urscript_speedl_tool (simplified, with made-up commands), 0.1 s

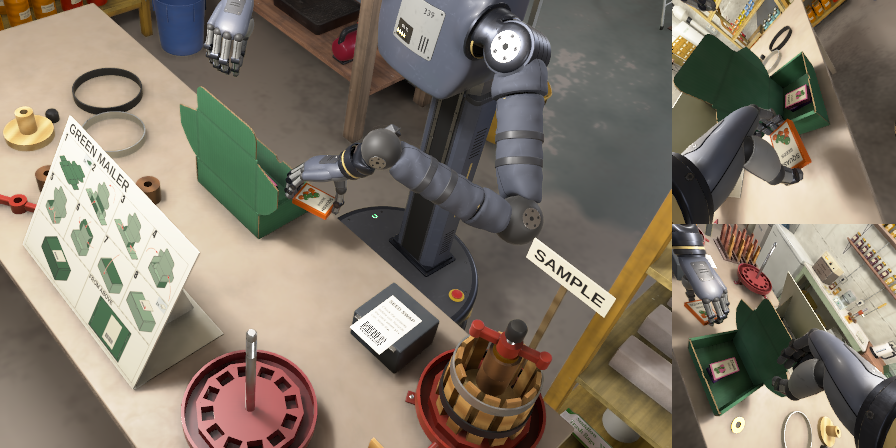R -119 842 1214, -5 100 -8, -22 -9 -97, 21, tips 15 29 125, 21 65 126, 4 65 126, -12 66 122, -27 67 110. L 63 1023 1032, -10 99 -6, 86 5 -50, 75, tips 16 -4 125, 21 -94 126, 4 -95 125, -12 -94 122, -27 -92 108. Base. Camera 1140, 7 73 68, 100 -10 0

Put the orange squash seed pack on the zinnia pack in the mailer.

right: speedl(in_tool([-0.123, 0.072, -0.029, -0.11, 0.06, 0.67]), a=5)
right: rq_move(201)
right: set_thumb([0.000, 0.000, 0.000])
right: set_index([0.000, 0.000, 0.000])
right: set_middle([0.000, 0.000, 0.000])
right: set_ring([0.000, 0.000, 0.000])
right: set_little([0.000, 0.000, 0.000])
left: speedl(in_tool([0.066, -0.208, -0.003, 0.00, -0.06, 0.43]), a=5)
left: rq_move(95)
left: set_thumb([0.000, 0.000, 0.000])
left: set_index([0.000, 0.000, 0.000])
left: set_middle([0.000, 0.000, 0.000])
left: set_ring([0.000, 0.000, 0.000])
left: set_little([0.000, 0.000, 0.000])
set_base([0.000, 0.000, 0.00])
